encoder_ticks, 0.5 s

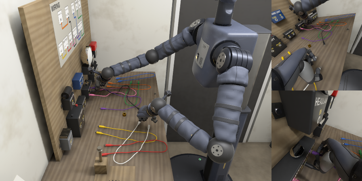R joints 50 20 -57 57 5 -83 130, 693 -297 38, 42 0 -91, 5 -100 2, 0, tips 15 40 105, 18 61 107, 6 45 63, -10 43 56, -22 42 51. L joints 11 37 -43 121 46 -60 14, 357 51 49, -23 -25 -94, -74 67 0, 15, tips 17 -25 107, 17 -68 108, 6 -43 74, -10 -40 66, -21 -39 59. Torso joints 753. Base. Camera 465 983 781, -3 -86 -51, -100 3 1
2616,2280,1405,2698,2108,1107,3522,0,15,40,105,18,61,107,6,45,63,-10,43,56,-22,42,51,2172,2472,1562,3419,2575,1364,2209,15,17,-25,107,17,-68,108,6,-43,74,-10,-40,66,-21,-39,59,753,0,0,2048

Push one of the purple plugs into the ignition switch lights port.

2635,2257,1407,2645,2106,1135,3511,0,21,57,94,22,44,97,6,45,63,-10,44,56,-22,42,51,2174,2472,1562,3415,2579,1364,2207,15,18,-25,107,17,-69,108,6,-44,73,-10,-40,66,-21,-39,60,753,0,0,2048
